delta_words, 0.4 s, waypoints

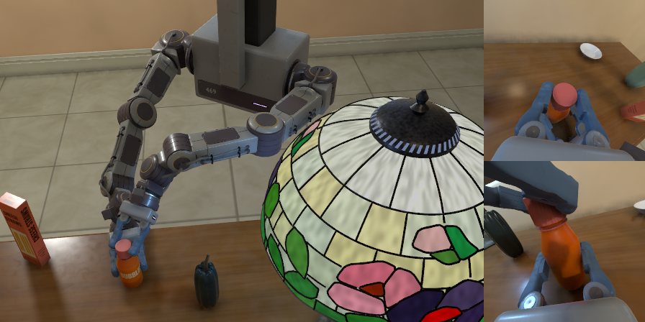R -261 936 690, 25 6 -96, -97 0 -26, 45. L -259 862 689, -35 46 -82, -92 0 39, 32. Base. Camera 983, -1 67 74, 100 1 0

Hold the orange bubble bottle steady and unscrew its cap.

R right 0 tipaway 0 close 8 L right 1 near 1 cw 4 open 12 B500500500
